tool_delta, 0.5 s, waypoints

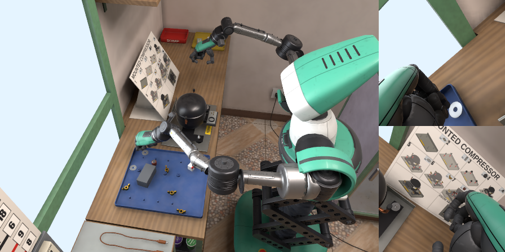R 64 811 1183, 1 100 -1, -99 1 14, 25, tips 16 19 107, 17 74 108, 6 44 74, -10 40 66, -22 39 59. L -198 1004 813, -14 99 4, 95 14 -26, 0, tips 22 -44 81, 17 -47 124, 6 -44 74, -10 -40 67, -23 -39 60. Base. Camera 1848, 0 73 69, 100 0 0

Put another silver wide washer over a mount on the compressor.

R500500500t500500500m500500500r500500499l500500500 L500503528501500500500t500500499i500499500m500500500r500500499l500500501 B500500500
